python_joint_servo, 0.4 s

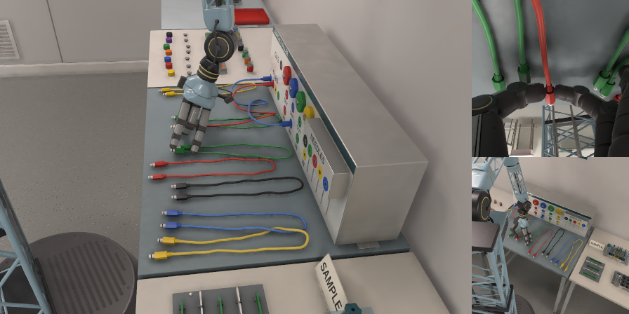R joints 2 77 -14 104 37 30 71, 473 -97 874, -40 13 -91, -42 -91 5, 9, tips 0 -18 157, 30 104 172, 0 14 161, -30 106 172. Torso joints 858. Camera 35 -1026 1566, 44 65 -62, 84 -54 3
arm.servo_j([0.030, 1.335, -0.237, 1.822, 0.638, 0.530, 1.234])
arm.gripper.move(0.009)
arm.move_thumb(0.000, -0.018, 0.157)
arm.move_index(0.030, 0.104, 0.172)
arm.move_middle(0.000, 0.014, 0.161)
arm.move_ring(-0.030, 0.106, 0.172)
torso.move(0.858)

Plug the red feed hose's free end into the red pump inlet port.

arm.servo_j([0.067, 1.245, -0.202, 1.893, 0.576, 0.481, 1.085])
arm.gripper.move(0.000)
arm.move_thumb(0.000, -0.003, 0.149)
arm.move_index(0.030, 0.094, 0.176)
arm.move_middle(0.000, -0.011, 0.144)
arm.move_ring(-0.030, 0.101, 0.174)
